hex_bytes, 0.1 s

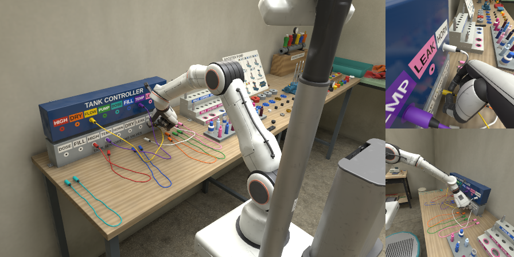R -158 705 1349, -51 84 21, 68 23 70, 0, tips 24 52 155, 26 79 157, 9 64 89, -15 61 79, -32 59 72. Base. Camera 746, 3 46 89, 100 -6 0

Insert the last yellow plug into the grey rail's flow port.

8317F18147FC808800FFF8078167F48077EB7F38008008008008008008008008007FC7FF7FF
